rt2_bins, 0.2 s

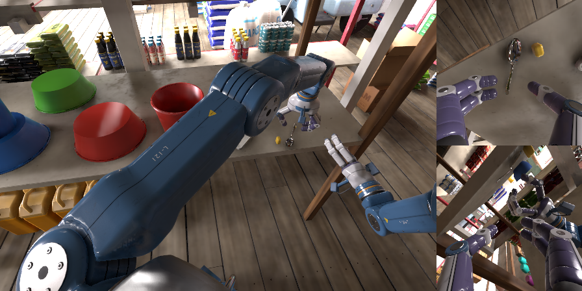R 704 18 804, 68 73 6, -60 49 64, 39, tips 0 -29 145, 12 27 146, -12 27 146. L 742 156 771, 16 3 -99, -28 96 -2, 47, tips 0 39 138, 12 -26 131, -12 -26 131. Camera 139 47 1289, 53 40 -75, 59 -81 -1

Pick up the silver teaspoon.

0 128 128 128 128 128 128 176 128 128 128 128 128 128 128 128 128 127 128 124 128 129 123 187 128 123 126 128 128 128 128 128 128
